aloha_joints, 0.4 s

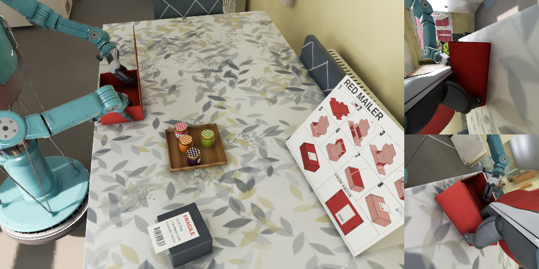R joints 39 28 -42 78 74 -57 -79, 520 -130 24, 31 7 -95, -3 100 6, 4, tips 16 38 123, 21 57 124, 4 58 124. L joints 28 29 -42 86 76 -32 -104, 532 97 31, 72 -17 -67, 14 99 -10, 5, tips 23 -37 123, 21 -56 124, 4 -57 124. Torso joints 320. Base. Camera 636 -1051 831, 11 69 -71, 99 -17 -1
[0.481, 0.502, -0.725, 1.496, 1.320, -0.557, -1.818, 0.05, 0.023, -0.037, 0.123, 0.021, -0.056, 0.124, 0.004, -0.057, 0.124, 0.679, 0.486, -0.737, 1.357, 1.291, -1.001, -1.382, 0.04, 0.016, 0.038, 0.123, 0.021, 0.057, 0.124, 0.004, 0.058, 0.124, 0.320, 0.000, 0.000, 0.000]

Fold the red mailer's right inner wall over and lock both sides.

[0.569, 0.476, -0.752, 1.455, 1.231, -0.728, -1.525, 0.00, 0.018, -0.057, 0.115, 0.020, -0.046, 0.120, 0.005, -0.053, 0.122, 0.680, 0.482, -0.737, 1.348, 1.297, -1.003, -1.387, 0.00, 0.023, 0.056, 0.115, 0.021, 0.046, 0.119, 0.004, 0.053, 0.122, 0.319, 0.000, 0.000, 0.001]
